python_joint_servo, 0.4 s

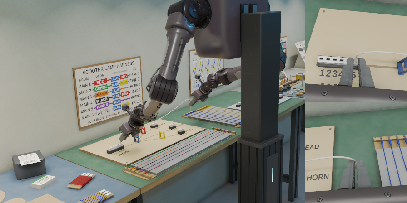R joints -6 34 -18 89 -11 -28 38, 540 -280 895, 70 9 -71, 13 -99 0, 4. L joints -12 33 -30 91 15 -31 41, 470 269 848, 70 8 -71, 12 -99 0, 9. Torso joints 918. Base. Camera -939 1242 1442, 75 -62 -24, -65 -76 -5
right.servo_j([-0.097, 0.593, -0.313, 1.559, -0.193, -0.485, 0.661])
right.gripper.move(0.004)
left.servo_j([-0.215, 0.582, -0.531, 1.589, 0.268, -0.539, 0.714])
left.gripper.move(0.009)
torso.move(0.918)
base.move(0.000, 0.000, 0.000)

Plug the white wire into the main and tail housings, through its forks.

right.servo_j([-0.092, 0.592, -0.313, 1.546, -0.196, -0.476, 0.659])
right.gripper.move(0.000)
left.servo_j([-0.186, 0.528, -0.406, 1.772, -0.058, -0.938, 0.804])
left.gripper.move(0.000)
